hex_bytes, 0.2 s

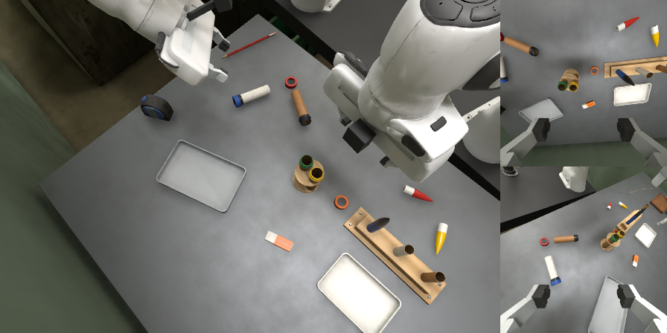R -73 512 411, 74 65 -17, 1 -27 -96, 80. L 171 478 221, 1 100 1, 60 0 -80, 80. Camera 1591, -3 94 34, 100 4 0

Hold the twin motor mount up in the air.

6E187C8726719FE98D0006E86BBA117EC7FA832000
